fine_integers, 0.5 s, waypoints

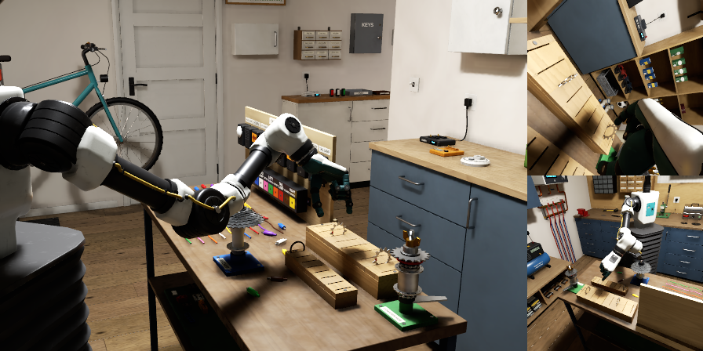R 496 -583 169, -38 -28 -88, 63 -77 -3, 41, tips 15 8 124, 15 85 125, 6 43 74, -10 40 66, -21 39 59. Base. Camera -752 -785 581, 93 28 -25, 29 -96 1
49608,-58296,16893,27480,9919,-6980,4130,1504,799,12444,1494,8527,12550,571,4330,7433,-959,3995,6558,-2092,3910,5933,0,0,0

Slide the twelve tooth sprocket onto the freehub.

46896,-70204,11622,29472,10839,-144,4166,1505,790,12442,1496,8547,12550,569,4331,7444,-965,3986,6554,-2148,3918,5877,5,-1,0
